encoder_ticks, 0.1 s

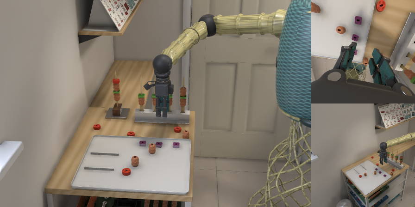R joints 80 26 86 103 79 84 75, 682 34 171, -1 0 -100, 4 -100 0, 46. Torso joints 825. Base. Camera 287 1757 1049, 22 -88 -43, -97 -24 0
2955,2349,3022,3217,2951,3001,2903,46,825,0,0,2048

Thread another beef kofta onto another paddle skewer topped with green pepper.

2935,2292,3009,3159,2930,2975,2873,46,826,0,0,2048
